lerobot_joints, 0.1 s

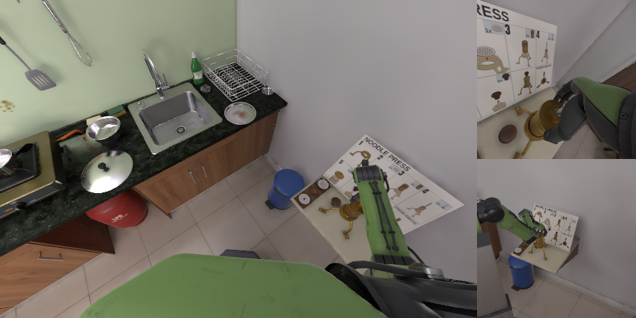R joints 7 32 79 -98 108, 387 -487 200, 3 5 -100, -43 -90 -6, 62, tips 15 7 124, 24 85 125, 6 85 125, -10 41 58. Torso joints 937. Base. Camera 118 6 918, 54 4 -84, 7 -100 0
{"j1.pos": 6.7, "j2.pos": 32.3, "j3.pos": 79.0, "j4.pos": -98.0, "j5.pos": 108.0, "grip.pos": 65, "thumb_x.pos": 15.4, "thumb_y.pos": 7.5, "thumb_z.pos": 124.4, "index_x.pos": 23.7, "index_y.pos": 84.9, "index_z.pos": 125.1, "middle_x.pos": 6.3, "middle_y.pos": 84.8, "middle_z.pos": 124.7, "ring_x.pos": -10.0, "ring_y.pos": 41.2, "ring_z.pos": 58.2, "t1.pos": 936.6, "forward.pos": 0.0, "left.pos": 0.0, "turn_left.pos": 0.0}

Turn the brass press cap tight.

{"j1.pos": 17.9, "j2.pos": 29.5, "j3.pos": 63.2, "j4.pos": -107.0, "j5.pos": 126.4, "grip.pos": 50, "thumb_x.pos": 16.4, "thumb_y.pos": 18.5, "thumb_z.pos": 123.4, "index_x.pos": 22.7, "index_y.pos": 82.5, "index_z.pos": 125.1, "middle_x.pos": 6.3, "middle_y.pos": 82.4, "middle_z.pos": 124.7, "ring_x.pos": -10.0, "ring_y.pos": 41.4, "ring_z.pos": 56.9, "t1.pos": 936.4, "forward.pos": 0.0, "left.pos": 0.0, "turn_left.pos": 0.0}
